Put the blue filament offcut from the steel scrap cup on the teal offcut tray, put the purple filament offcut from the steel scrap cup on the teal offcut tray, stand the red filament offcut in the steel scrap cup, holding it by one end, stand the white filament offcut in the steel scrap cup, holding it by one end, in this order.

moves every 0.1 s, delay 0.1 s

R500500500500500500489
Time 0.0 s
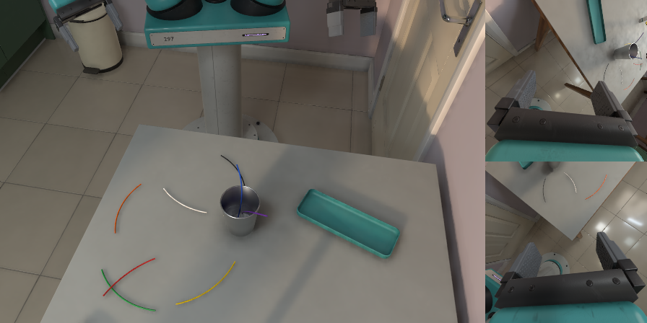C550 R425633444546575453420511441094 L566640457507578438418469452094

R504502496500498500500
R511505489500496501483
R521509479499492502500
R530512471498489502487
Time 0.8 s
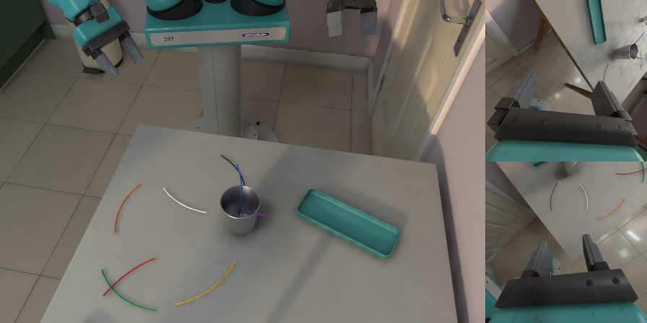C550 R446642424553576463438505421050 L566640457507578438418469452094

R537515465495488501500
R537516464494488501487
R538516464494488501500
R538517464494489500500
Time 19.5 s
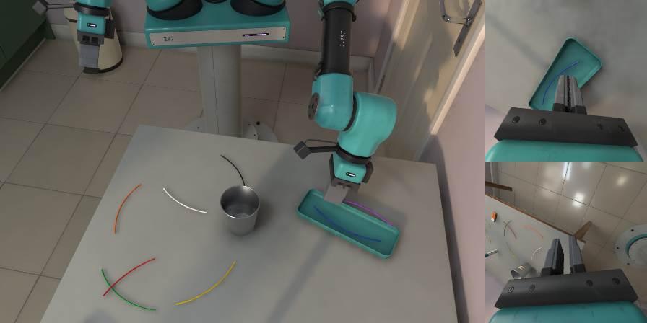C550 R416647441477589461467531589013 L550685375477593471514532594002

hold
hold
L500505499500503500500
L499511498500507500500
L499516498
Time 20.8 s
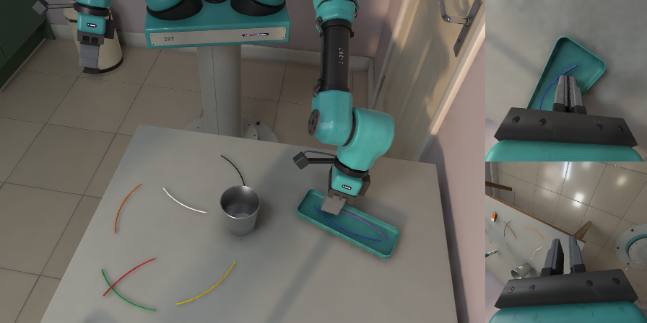C550 R416647441477589461467531589013 L550692374475593473521532592002

hold
hold
hold
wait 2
R502502494500499501509 L501493501
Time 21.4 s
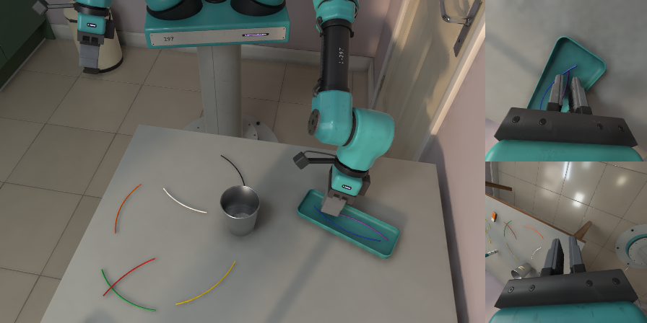C550 R416647441477589461467531589013 L550692374475593473521532592013

R506505486499498502500 L502484502
R511509476499496504500 L504475504
R514512465500495506500 L504470508500500501500
R517516458500494508500 L505468515501499503500
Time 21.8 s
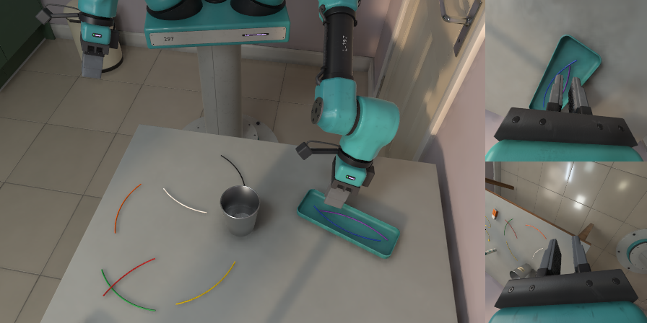C550 R419650433474587459462530587022 L551684375475593473521532592013

R518516455499493509500 L505471523502499504500
R520517454499492509500 L505474534503499506500
R519516455499493508500 L505478543504498509500
R519517454498493508500 L506478548504496510500
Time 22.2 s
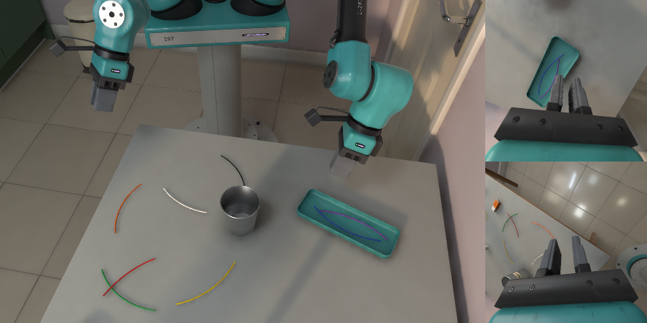C550 R427657413468584456449524583022 L553672387468592475516531594013

R519516453498493508500 L505479550503495510500
R519516453499492509500 L505479551502494510500
R520516454499492509500 L505479551502494509500
R519516455499493508500 L505480550502494509500
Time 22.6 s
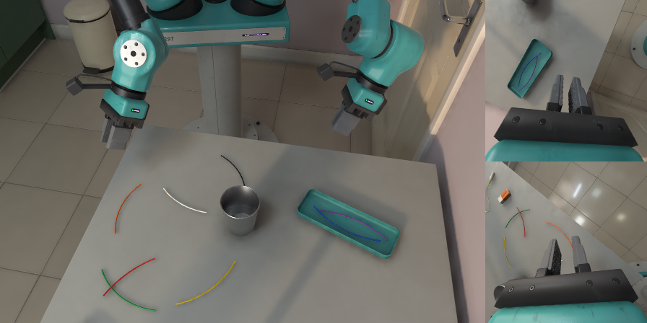C550 R436664393463579451438518576022 L555663409457587474504530595013

R519517454499493508500 L506480550502493509500
R519516454498493508500 L506479550501492508500
R519516454498493508500 L505479550500491508500
R520516453499493509500 L506480550500490508500
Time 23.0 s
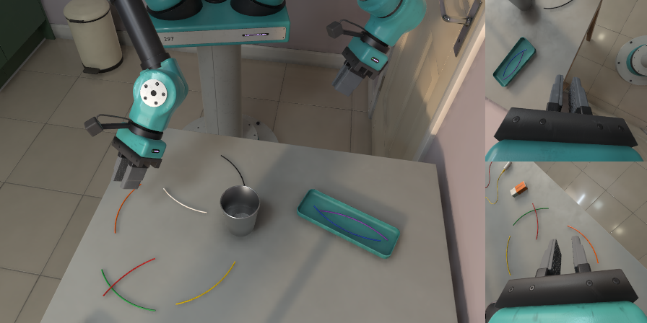C550 R444672372459573446428511569022 L557654431450581470489529595013

R519516455499493509500 L505481547500490507500
R518515457498493508500 L504484538500492505500
R516513461498493507500 L503489527500495504500
R513510471499495505500 L502495514500497502500
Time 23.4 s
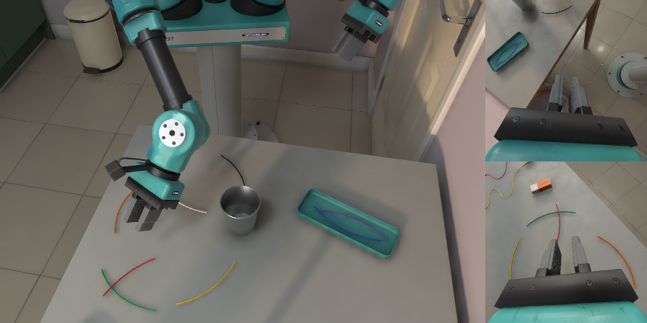C550 R452679353456568441421502561022 L559646449447576462474528593013

R508505482499497503500
R503502491
L500500500
hold
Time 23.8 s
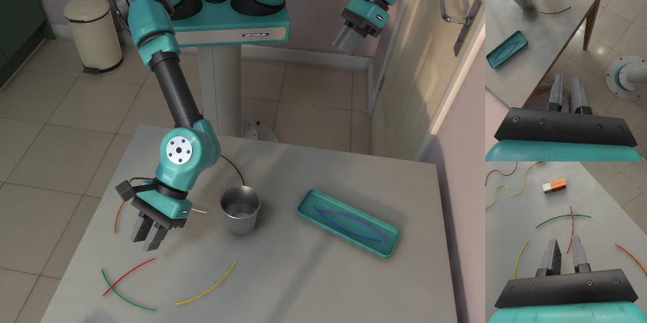C550 R455681347456566439419499558022 L559645451447576461472528592013

hold
R498505497500500501500
R497511495
R495518494
R494521493
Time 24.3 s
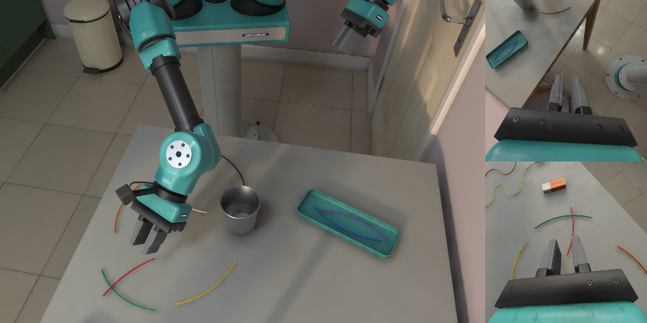C550 R454684345455565439419499558022 L559645451447576461472528592013

R495522493
R497518495
R498512497
R499507499
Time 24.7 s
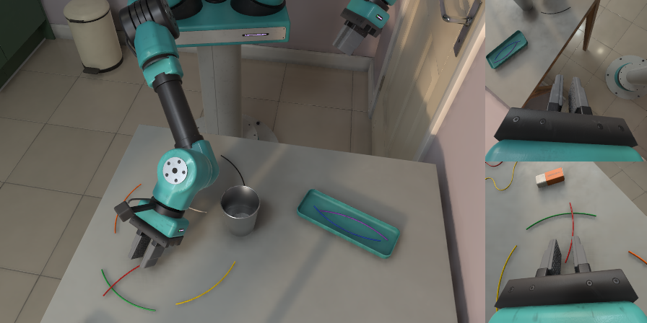C550 R452692343455565439419499558022 L559645451447576461472528592013

hold
hold
hold
R500503499500500500478
hold
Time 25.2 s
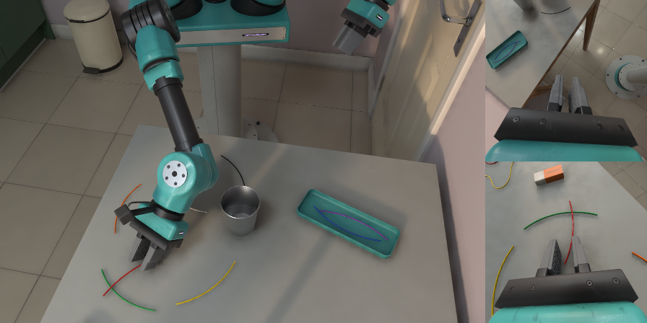C550 R452693343455565439419499558022 L559645451447576461472528592013

hold
hold
hold
hold
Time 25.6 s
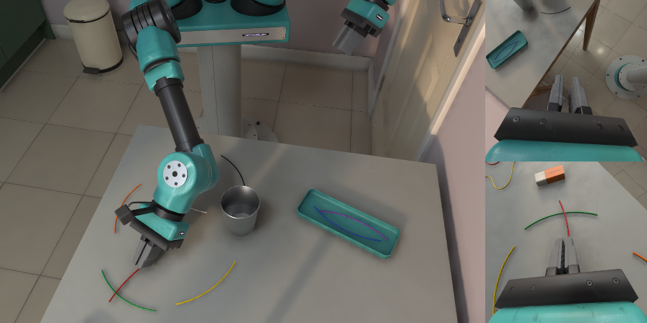C550 R452693342455565438419499558002 L559645451447576461472528592013

hold
hold
R499497500
R500490500
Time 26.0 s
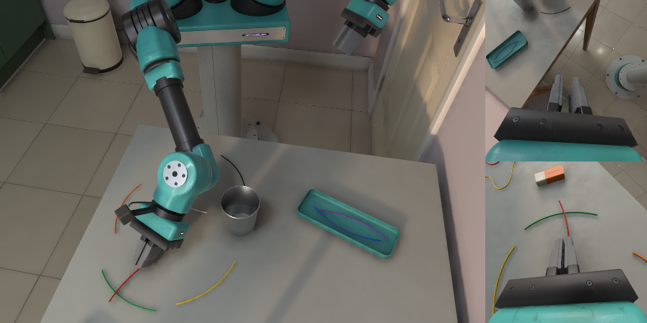C550 R452693342455565439419499558002 L559645451447576461472528592013

R503481500499501497500
R507477502499502494500
R511480505500504490500
R515484507501506486500
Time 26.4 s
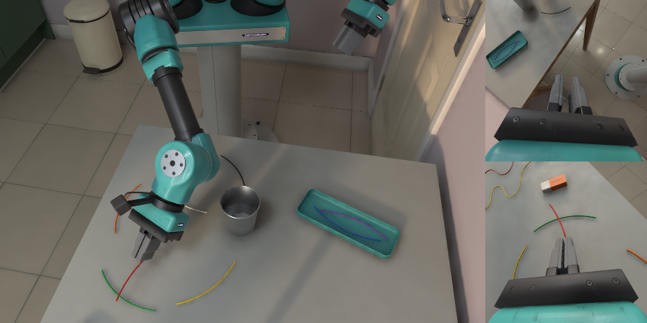C550 R455685343459568439421507561002 L559645451447576461472528592013

R518487508501507484500
R518487508501507483500
R518488509501507482500
R518486509501508482500
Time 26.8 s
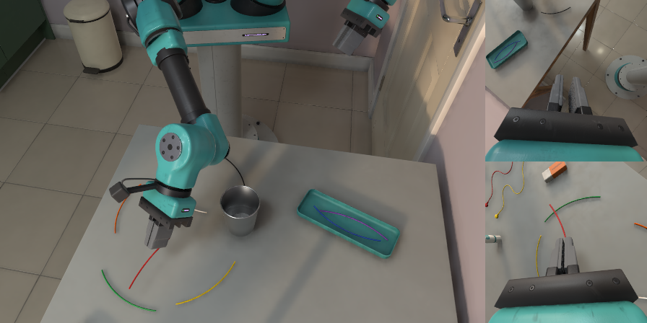C550 R462680346470577443430522568002 L559645451447576461472527592013

R517486509501508483500
R517484508501508483500
R517482508501508483500
R517482508501508484500
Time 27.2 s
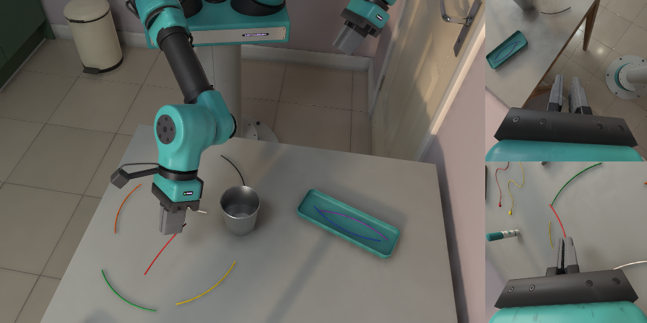C550 R469673350485583447447538576002 L559645451447576461472527592013

R516481508501508483500
R516479509501507483500
R515478509502507483500
R515477508502508483500
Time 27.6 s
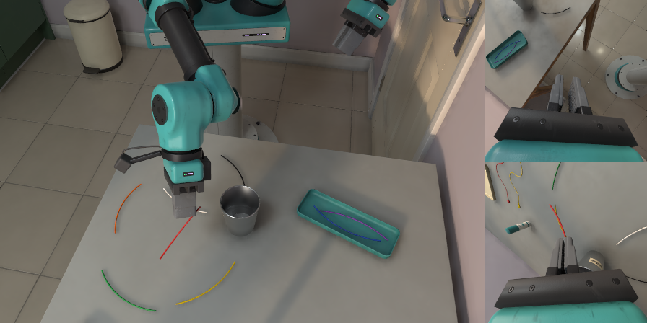C550 R477664354500586449468548582002 L559645451447576461472527592013

R515478507502508483500
R515478508502508483500
R515480508503507483500
R515483508504507484500
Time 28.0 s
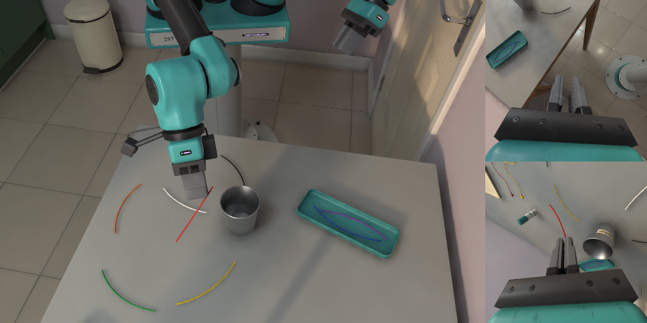C550 R483655357516585451491551586002 L559645451447576461472528592013

R514485508504508484500
R513487508504508484500
R513492507505507484500
R514494507506507484500
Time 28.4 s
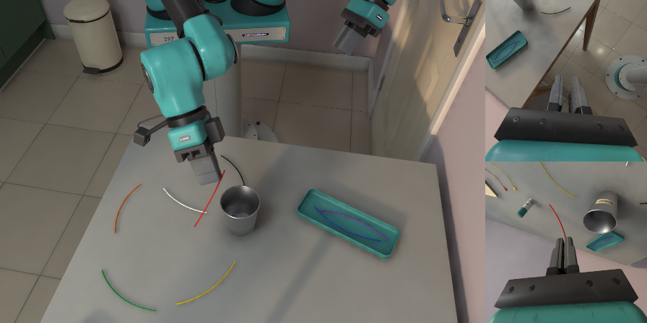C550 R490648361533582453516544588002 L559645451447576461472528592013

R514498507507507484500
R513500508507507484500
R512503507508508484500
R512502506508508485500
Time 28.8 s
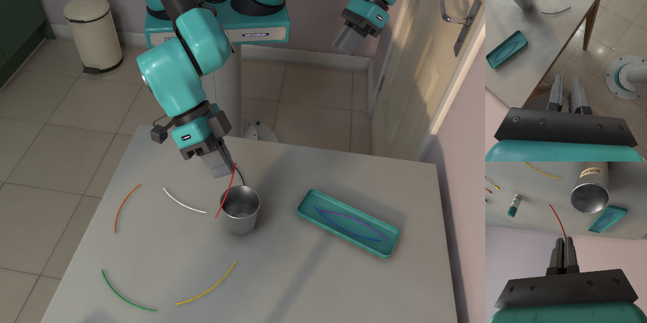C550 R495648364545578457534530589002 L559645451447576461472528592013

R512503506508507486500
R511502506507506487500
R508502504505505490500
R505500503504503494500
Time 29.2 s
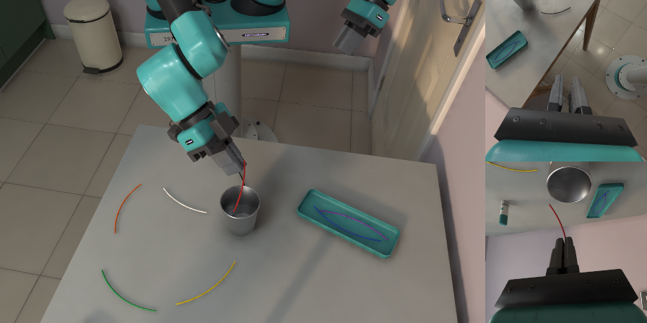C550 R501649366557572460548511587002 L559645451447576461472528592013

hold
hold
hold
R501504500505500498500
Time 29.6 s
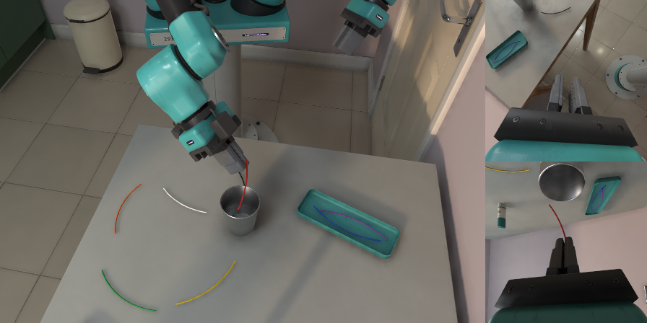C550 R501649367558571461549508587002 L559645451447576461472528592013

R501508500510500497500
R501513499513500496500
R502515499513500496500
R501523500509500497500
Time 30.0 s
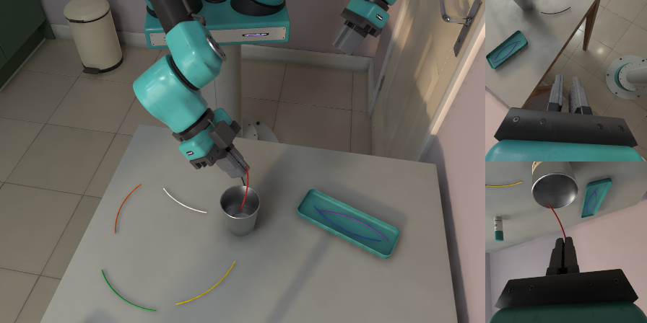C550 R502653366561574471550492586002 L559645451447576461472528592013

R500528500504500498500
R499530500
R500530500
R499525500
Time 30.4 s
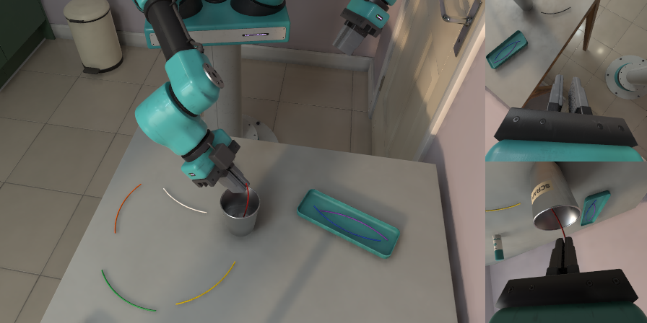C550 R502665367563574476549486586002 L559645451447576461472528592013

R499520500
R499513500
R500508500
hold
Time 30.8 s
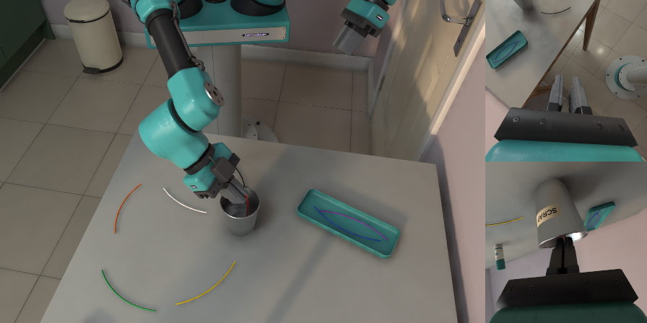C550 R501673367563574476549486586002 L559645451447576461472528592013

hold
hold
R500500500
R500500500500500500511
hold
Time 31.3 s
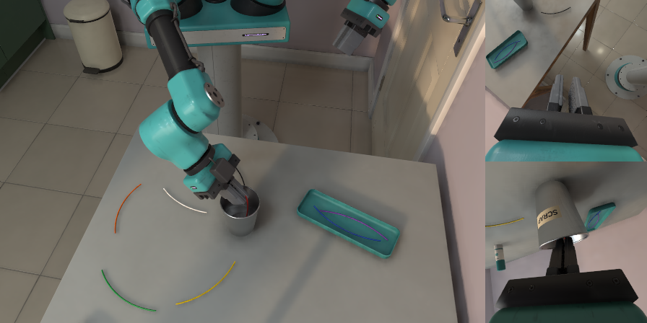C550 R501673367563574476549486586002 L559645451447576461472528592013

hold
hold
hold
hold
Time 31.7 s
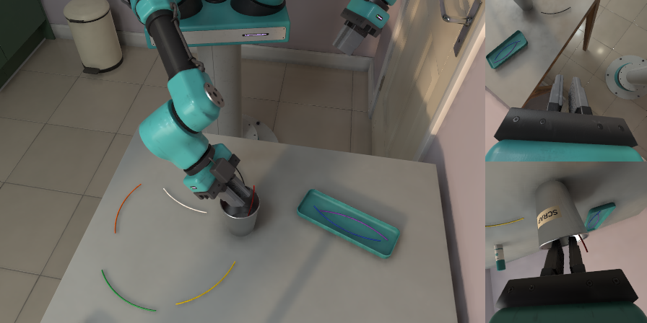C550 R501673367563574476549486586013 L559645451447576461472528592013

hold
hold
hold
hold
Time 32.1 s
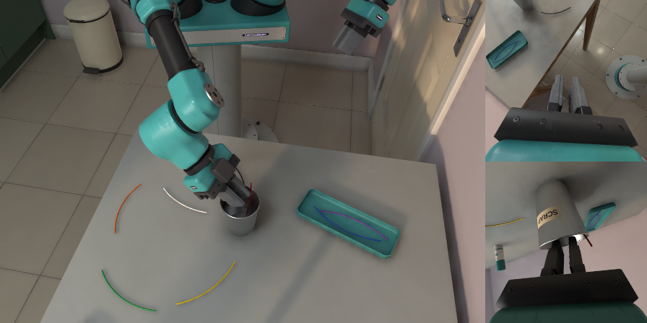C550 R501673367563574476549486586013 L559645451447576461472528592013

hold
hold
hold
R498496500
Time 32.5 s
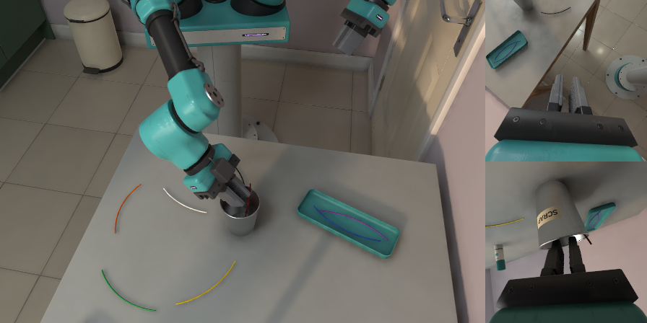C550 R501673367563574476549486586013 L559645451447576461472528592013

R496490501
R492482503
R489477505
R482479508500502502500
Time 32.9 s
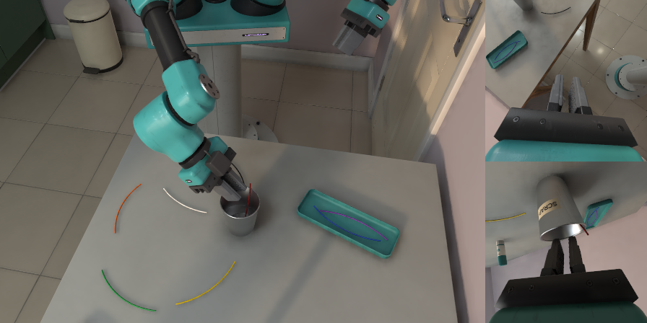C550 R498666368563574475550486586013 L559645451447576461472528592013

R476488511501504504509
R469501515501506505500
R464514518501508507500
R459522520501510508500
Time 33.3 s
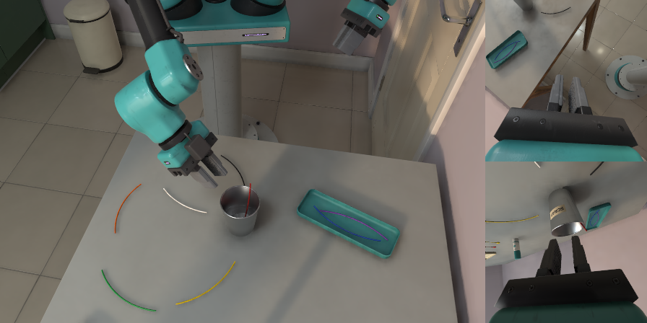C550 R485666374555578471558490581022 L559645451447576461472527592013

R457526521501511509500
R455528522501511510500
R458526522501510509500
R466522518501509507500
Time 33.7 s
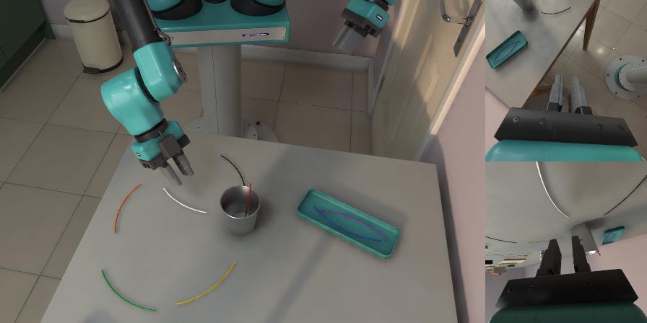C550 R469676382541584465569496572022 L559645451447576461472527592013

R477515512501506505500
R489507505500503503500
hold
hold
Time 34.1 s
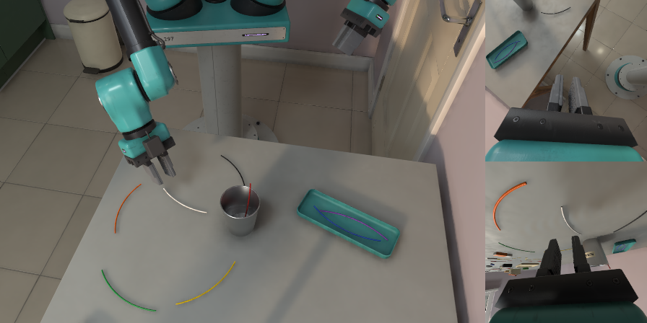C550 R460681387533587462575500566022 L559645451447576461472528592013

hold
R501506499
R502512498
R503519496
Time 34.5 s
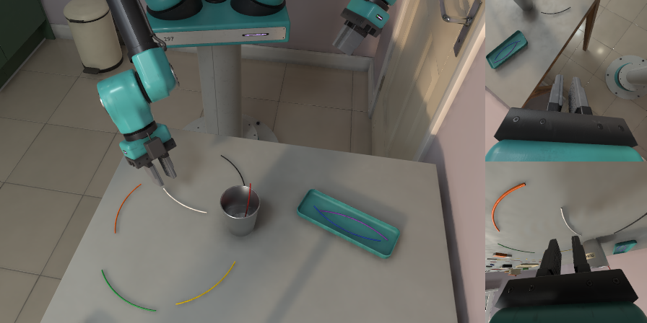C550 R460683387533587462575500566022 L559645451447576461472528592013

R504522495
R503523496
R502519498500499500500
R502513499
